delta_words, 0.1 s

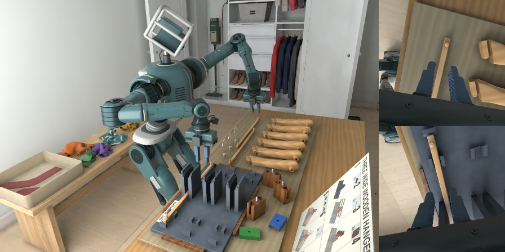R 19 568 986, 0 100 -1, 88 -1 -47, 26. L 333 591 1524, 14 96 26, 89 0 -46, 24. Base. Camera 678, -2 40 92, 100 6 0

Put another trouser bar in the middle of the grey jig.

R right 0 L left 6 down 25 near 18 tipnear 10 tipleft 5 B500500500
